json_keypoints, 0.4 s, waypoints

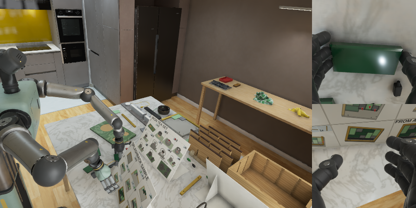R 483 -319 154, 42 -9 -90, -1 -100 9, 62, tips 0 -41 145, 23 39 147, 0 39 146, -23 39 147. L 587 13 17, 0 1 -100, -8 -100 -1, 99, tips 0 62 145, 23 -54 147, 0 -55 147, -23 -55 147. Base. Camera 384 -1094 1080, 34 81 -47, 93 -35 7
{"right": {"points": [433.2, -308.4, 262.8, 483.5, -277.9, 150.5, 482.8, -359.5, 157.9], "thumb": [0.0, -40.8, 144.8], "index": [23.0, 39.4, 146.5], "middle": [0.0, 38.9, 146.3], "ring": [-23.0, 38.6, 146.9]}, "left": {"points": [586.8, 11.4, 136.7, 582.4, -46.4, 15.9, 592.0, 72.6, 17.5], "thumb": [0.0, 61.9, 145.0], "index": [23.0, -53.7, 147.0], "middle": [0.0, -55.2, 146.8], "ring": [-23.0, -55.4, 146.6]}, "base": [0.0, 0.0, 0.000]}

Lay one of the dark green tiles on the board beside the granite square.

{"right": {"points": [432.0, -304.7, 262.4, 482.6, -270.7, 150.2, 480.8, -357.7, 157.0], "thumb": [0.0, -44.3, 144.8], "index": [23.0, 42.4, 146.5], "middle": [0.0, 42.4, 146.3], "ring": [-23.0, 42.6, 146.9]}, "left": {"points": [585.9, 13.5, 140.8, 582.4, -36.3, 20.2, 590.6, 66.3, 21.5], "thumb": [0.0, 37.5, 146.2], "index": [23.0, -43.2, 147.0], "middle": [0.0, -41.1, 146.8], "ring": [-23.0, -40.1, 146.6]}, "base": [-0.1, 0.0, 0.000]}
